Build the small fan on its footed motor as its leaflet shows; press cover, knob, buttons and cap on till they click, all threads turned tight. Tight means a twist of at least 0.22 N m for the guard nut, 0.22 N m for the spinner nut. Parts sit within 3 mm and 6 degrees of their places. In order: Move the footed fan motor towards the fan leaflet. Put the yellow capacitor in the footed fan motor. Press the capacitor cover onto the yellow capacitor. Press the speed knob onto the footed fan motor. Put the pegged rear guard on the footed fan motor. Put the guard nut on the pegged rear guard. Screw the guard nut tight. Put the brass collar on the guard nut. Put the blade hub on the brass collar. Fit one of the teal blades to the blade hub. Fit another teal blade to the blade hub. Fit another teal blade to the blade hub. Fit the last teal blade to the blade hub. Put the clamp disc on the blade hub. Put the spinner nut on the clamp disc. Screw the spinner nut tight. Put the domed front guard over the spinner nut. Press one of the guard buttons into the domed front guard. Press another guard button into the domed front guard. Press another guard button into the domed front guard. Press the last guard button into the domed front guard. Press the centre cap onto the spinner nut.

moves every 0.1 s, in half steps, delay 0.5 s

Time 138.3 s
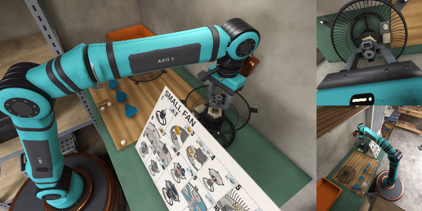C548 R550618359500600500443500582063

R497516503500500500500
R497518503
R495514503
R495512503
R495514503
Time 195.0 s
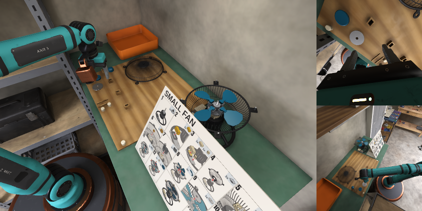C548 R419640426501600499600499498073

hold
hold
hold
hold
R501498498
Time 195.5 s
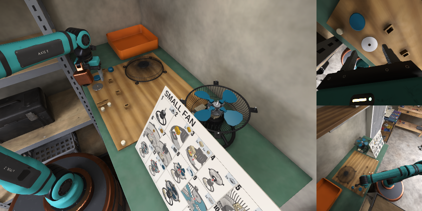C548 R410648432500600500600500504073

R501498496
R502498494
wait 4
R499510497
R499524497
R499542497
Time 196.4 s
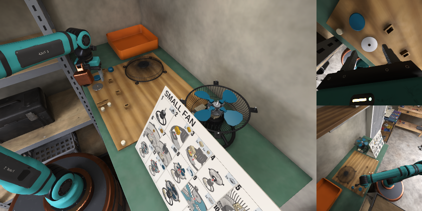C548 R410648431500600500600500504073

R499552497
R501550498
R499542497
R501526498
hold
hold
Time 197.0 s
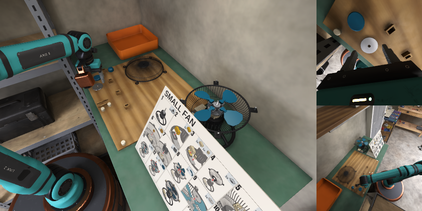C548 R410652431500600500600500504073

hold
R498498499501500498460
R498498499501500498460
R498498499500500500460
R499498497500500500490
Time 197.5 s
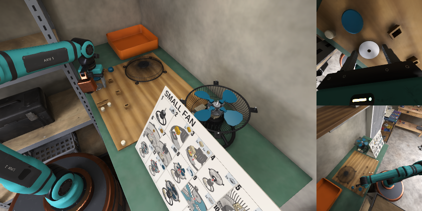C548 R410659431500600500600500504073

R499498497500500500490
R499498497500500500490
hold
hold
hold
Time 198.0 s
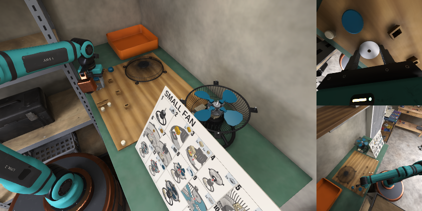C548 R410659431500600500600500504057

hold
R501480498
R506462495
R525438489
R549426478500502500500
R582424465500504500500
R611426454500506500500
R628428446501508498500
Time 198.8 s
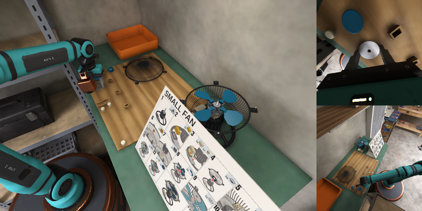C548 R410658431500600500600500504057

R638430443501508498500
R640430442499508497500
R640430442499506497500
R640430442499506497500
R640430442499506497500
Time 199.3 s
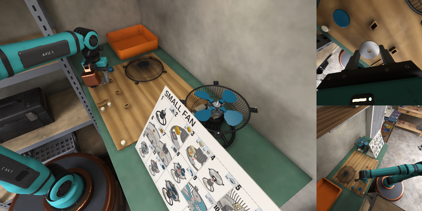C548 R423645426499600500600501502057

R640430442499508497500
R640430442498508499500
R642430442500508500500
R642430442500506500500
R642430442501506498500
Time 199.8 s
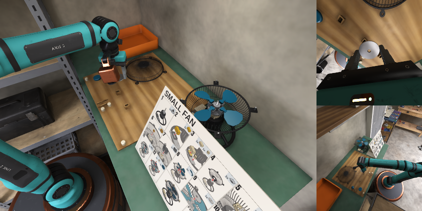C548 R450631415500600500600500498057

R640430442499506497500
R640430442499508497500
R641432440498508499500
R641438438498508499500
R641446432498508499500
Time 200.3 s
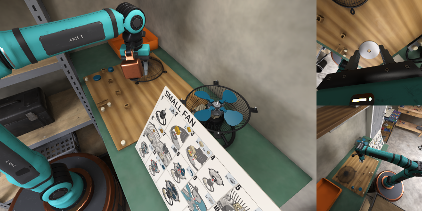C548 R477618404499600501600501493057

R641460425
R640474416501506498500
R635494406501508498500
R631510399501508498500
R624526395498508499500
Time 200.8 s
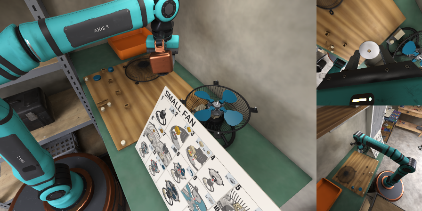C548 R505605393499600500599501488057

R617534395498506499500
R601542406498506499500
R584542422
R555544446499504497500
R531542470
